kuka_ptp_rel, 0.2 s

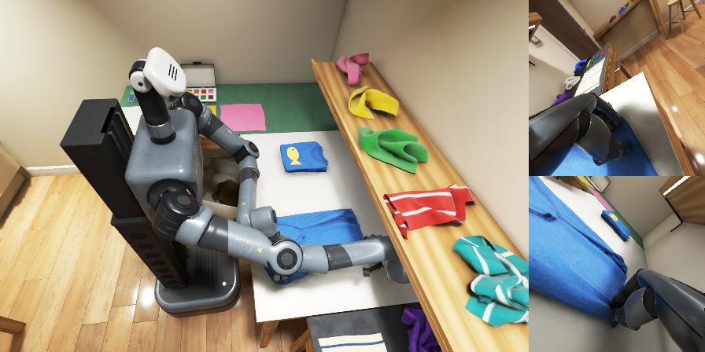R joints 62 34 -32 34 95 -79 -90, 709 -250 823, 14 8 -99, 7 99 9, 0, tips 15 40 123, 24 52 125, 6 53 125, -13 48 121. L joints 49 2 -77 99 27 -68 30, 355 -269 818, 6 2 -100, -34 94 0, 28, tips 17 -24 124, 26 -69 124, 6 -69 124, -15 -70 121. Torso joints 604. Base. Camera 230 -573 1721, 13 63 -77, 99 -14 5

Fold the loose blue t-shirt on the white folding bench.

R: PTP_REL {A1 -0.13, A2 0.09, A3 -0.01, A4 0.33, A5 -0.01, A6 0.03, A7 0.18}
L: PTP_REL {A1 -0.21, A2 0.33, A3 -0.09, A4 0.49, A5 -0.17, A6 -0.09, A7 0.08}
L: GRIP(18.9)
L: SET_thumb({thumb_x -0.2, thumb_y -5.8, thumb_z -0.2})
L: SET_index({index_x 0.0, index_y 4.7, index_z 0.8})
L: SET_middle({middle_x 0.0, middle_y 4.6, middle_z 0.5})
L: SET_ring({ring_x 1.5, ring_y 6.1, ring_z -0.1})
